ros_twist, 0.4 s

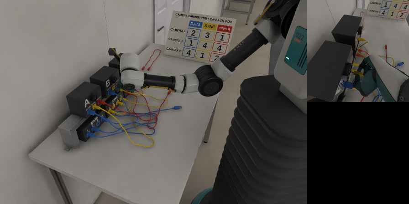R 579 -384 118, 54 -8 -84, -61 -72 -32, 1, tips 17 36 106, 18 58 107, 6 45 63, -10 43 56, -22 42 51. Base. Camera 581 479 722, -15 -77 -62, -98 18 1

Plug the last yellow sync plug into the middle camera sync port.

twist: {linear: {x: 0.013, y: -0.009, z: 0.001}, angular: {x: 0.00, y: 0.00, z: 0.00}}
gripper: {position: 0.000}
thumb: {thumb_x: 0.000, thumb_y: 0.000, thumb_z: 0.000}
index: {index_x: 0.000, index_y: 0.000, index_z: 0.000}
middle: {middle_x: 0.000, middle_y: 0.000, middle_z: 0.000}
ring: {ring_x: 0.000, ring_y: 0.000, ring_z: 0.000}
little: {little_x: 0.000, little_y: 0.000, little_z: 0.000}
cmd_vel: {linear: {x: 0.000, y: 0.000}, angular: {z: 0.000}}
